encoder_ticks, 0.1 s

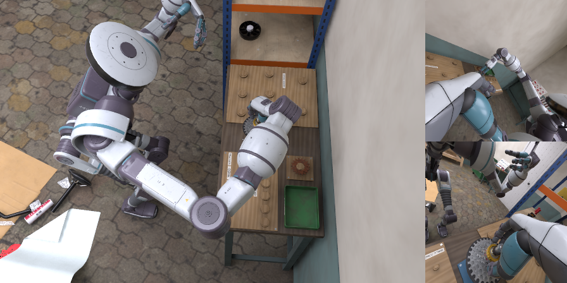R joints 132 33 -86 100 127 -76 -60, 639 33 953, 1 1 -100, -56 83 0, 49, tips 21 23 154, 33 93 155, 9 93 155. L joints 35 54 59 141 141 -87 73, 296 269 1150, -40 -86 -32, -91 35 20, 119, tips 21 14 152, 30 -130 154, 6 -130 154. Torso joints 275. Base. Camera 604 -827 2341, -9 47 -88, 99 14 -2
3547,2426,1073,3187,3491,1189,1370,49,21,23,154,33,93,155,9,93,155,2445,2668,2723,3657,3654,1053,2883,119,21,14,152,30,-130,154,6,-130,154,275,0,0,2048

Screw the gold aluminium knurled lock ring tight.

3547,2417,1074,3176,3500,1166,1351,50,21,23,153,33,93,155,9,94,155,2446,2668,2723,3657,3655,1054,2884,119,21,13,152,30,-130,154,6,-130,154,274,0,0,2048
